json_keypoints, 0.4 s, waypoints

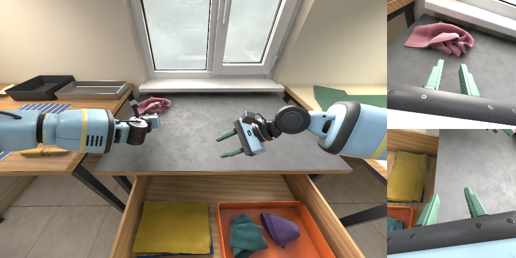R 524 -99 262, 10 73 -68, 92 18 34, 49. L 748 206 226, 93 5 -38, 6 -100 2, 31. Base. Head 0 43. Camera 241 0 611, 73 0 -68, 0 -100 0
{"right": {"points": [511.2, -186.2, 343.2, 491.9, -105.2, 250.2, 555.5, -92.7, 273.3]}, "left": {"points": [636.8, 200.0, 271.0, 749.3, 180.4, 226.4, 746.4, 230.8, 225.4]}, "base": [0.0, 0.0, 0.000], "head": [-0.001, 0.750]}

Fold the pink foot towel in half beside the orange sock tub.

{"right": {"points": [510.9, -185.9, 342.8, 491.3, -104.6, 250.1, 554.9, -92.2, 273.2]}, "left": {"points": [645.9, 194.3, 272.2, 757.5, 184.6, 222.3, 750.6, 234.7, 222.8]}, "base": [-0.8, -0.1, 0.000]}
